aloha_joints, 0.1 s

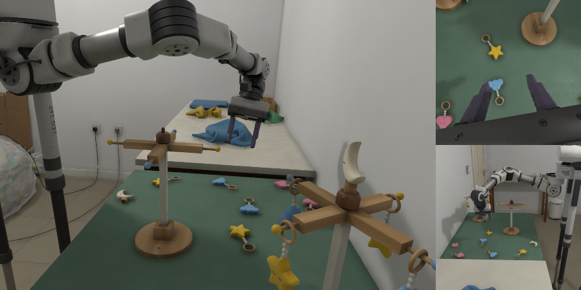R joints 5 108 -108 85 -74 104 156, 704 220 215, -6 -49 -87, -99 -10 13, 58. Torso joints 673. Base. Camera 815 -581 456, -21 93 -30, 97 23 5
[0.093, 1.883, -1.888, 1.477, -1.295, 1.807, 2.720, 0.52, 0.673, 0.000, 0.000, 0.000]

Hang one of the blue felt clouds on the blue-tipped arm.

[-0.112, 1.820, -2.020, 1.281, -1.342, 1.835, 2.674, 0.52, 0.673, 0.000, 0.000, 0.000]
